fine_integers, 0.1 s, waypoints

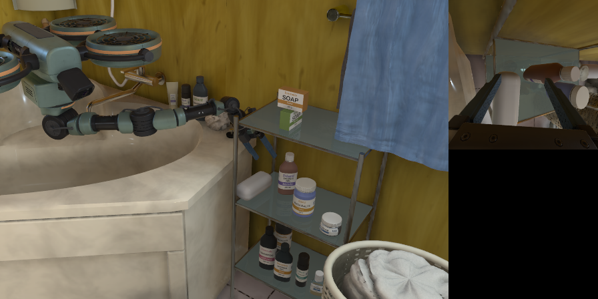R 479 579 132, 35 43 -83, 89 11 43, 80. Camera 1425 -414 884, -67 57 -47, 64 77 1
47900,57929,13222,18890,23331,9078,8000

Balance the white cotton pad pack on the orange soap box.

48215,57656,10721,20253,23407,8207,8000
